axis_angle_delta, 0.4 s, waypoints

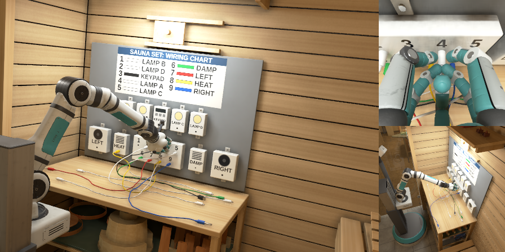R 775 -166 152, 82 0 -57, -46 -59 -67, 18, tips 0 -24 147, 24 -8 147, 5 4 145, 13 -17 93, -6 -4 145. Base. Camera -893 -927 609, 92 35 -17, 37 -92 11

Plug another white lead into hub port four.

position: 0.1 0.0 0.0; rotation: -0.47 -0.88 -0.10 0.2; gripper: 2.3; thumb: 0.0 -0.1 0.1; index: 0.0 0.0 0.0; middle: 0.4 0.6 0.1; ring: 0.0 0.0 0.0; little: -0.7 -0.2 0.1
base: 0.0 0.0 0.0
